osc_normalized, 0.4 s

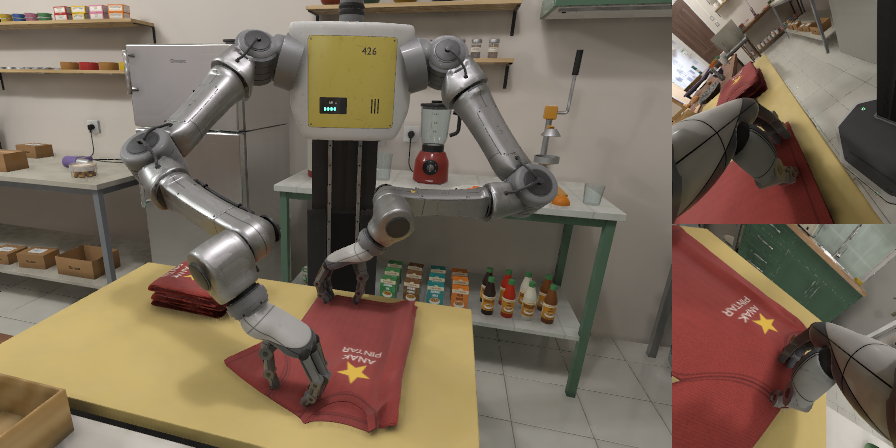R 647 -121 17, 0 0 -100, 31 95 0, 45, tips 14 20 134, 25 81 135, 6 81 135, -11 82 132. L 345 -23 17, 0 0 -100, 31 95 0, 46, tips 14 -20 134, 25 -81 136, 6 -82 135, -11 -82 131. Base. Camera 1211 -83 472, -95 4 -31, 4 100 2

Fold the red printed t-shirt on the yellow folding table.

[0.008, 0.026, 0.000, 0.000, 0.000, 0.000, 0.41, 0.005, 0.024, 0.000, 0.000, -0.029, -0.001, 0.000, -0.028, -0.001, 0.000, -0.030, 0.000, 0.005, 0.025, -0.005, 0.000, 0.000, 0.000, 0.43, 0.002, -0.021, -0.002, 0.000, 0.032, 0.000, 0.000, 0.035, -0.003, 0.000, 0.034, 0.000, 0.000, 0.000, 0.000]
